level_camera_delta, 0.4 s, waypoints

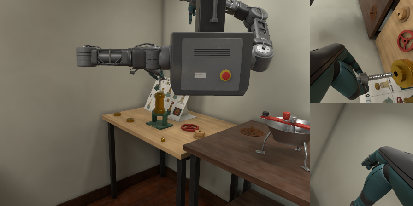R 229 -130 1642, 0 85 52, 20 -51 84, 96, tips 15 -12 123, 21 106 124, 4 106 125, -13 107 122. L 32 248 1583, 36 65 67, -89 2 46, 10, tips 15 -31 123, 15 -66 125, 7 -45 63, -10 -43 56. Base. Camera 564, 0 25 97, 100 0 0

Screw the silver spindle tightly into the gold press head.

R500500500t500500500i500500500r500500500 L499503499502500499490t505462481i508538481m500501501r500500500 B500500500
